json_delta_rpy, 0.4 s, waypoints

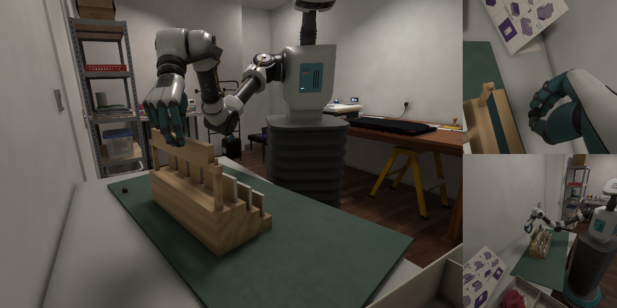R 576 -403 275, -3 7 -100, 100 -7 -3, 8, tips 15 36 124, 25 60 125, 5 58 125, -10 43 56, -22 42 51. Base. Camera 1075 -256 387, -96 -7 -29, -6 100 -4

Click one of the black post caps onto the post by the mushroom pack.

{"arm": {"position": {"x": 26.5, "y": 72.2, "z": 12.8}, "rotation": {"roll": -1.1, "pitch": -3.1, "yaw": -17.5}, "grip": 0.00, "thumb": {"thumb_x": 2.6, "thumb_y": 23.4, "thumb_z": -10.3}, "index": {"index_x": -3.7, "index_y": -14.1, "index_z": -5.1}, "middle": {"middle_x": 0.4, "middle_y": -11.4, "middle_z": -6.2}, "ring": {"ring_x": -0.1, "ring_y": 0.2, "ring_z": -0.1}, "little": {"little_x": 0.3, "little_y": 0.0, "little_z": -0.1}}, "base": {"forward": 0.0, "left": -0.1, "turn_left": 0.0}}
